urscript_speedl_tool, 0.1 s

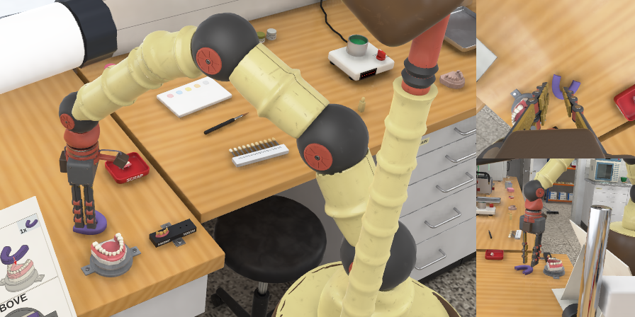R -236 1230 1256, 1 100 0, 3 0 100, 31. Base. Camera 1288, 5 64 77, 100 -8 0

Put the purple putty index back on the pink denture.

speedl(in_tool([-0.001, -0.006, 0.077, 0.00, 0.00, 0.04]), a=5)
rq_move(195)
set_base([0.000, 0.000, 0.00])
